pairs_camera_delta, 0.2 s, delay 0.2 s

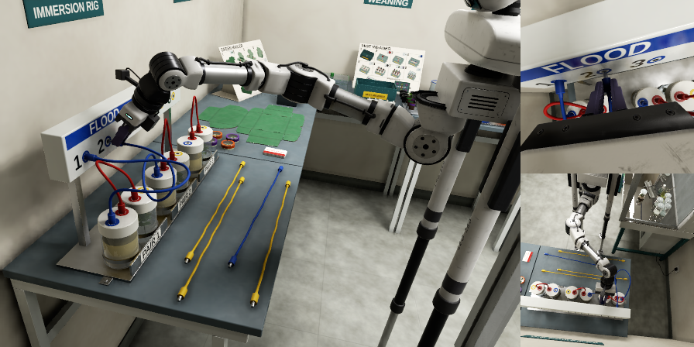R -343 -85 930, -64 61 47, 20 -45 87, 14. Camera 668, 8 -87 -48

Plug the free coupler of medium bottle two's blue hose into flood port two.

position x=-17 y=-3 z=+4 rotation rx=+0.2 ry=-0.6 rz=+1.0 grip=-14
